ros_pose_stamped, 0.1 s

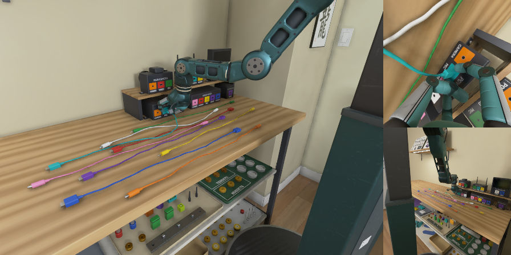R 539 308 35, 68 21 -70, 67 21 72, 35, tips 0 29 106, 22 13 149, -20 11 147. Base. Camera -311 623 370, 81 -41 -42, -45 -89 1
pose: {position: {x: 0.5395, y: 0.3076, z: 0.0349}, orientation: {x: 0.545, y: 0.743, z: 0.313, w: 0.230}}
gripper: {position: 0.0355}
thumb: {thumb_x: 0.0000, thumb_y: 0.0293, thumb_z: 0.1062}
index: {index_x: 0.0225, index_y: 0.0130, index_z: 0.1487}
middle: {middle_x: -0.0197, middle_y: 0.0114, middle_z: 0.1474}
base: {forward: 0.0000, left: 0.0000, turn_left: 0.000}

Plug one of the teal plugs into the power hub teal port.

pose: {position: {x: 0.5426, y: 0.3081, z: 0.0362}, orientation: {x: 0.545, y: 0.742, z: 0.315, w: 0.231}}
gripper: {position: 0.0446}
index: {index_x: 0.0205, index_y: 0.0120, index_z: 0.1527}
middle: {middle_x: -0.0297, middle_y: 0.0174, middle_z: 0.1534}
base: {forward: -0.0001, left: 0.0000, turn_left: 0.000}
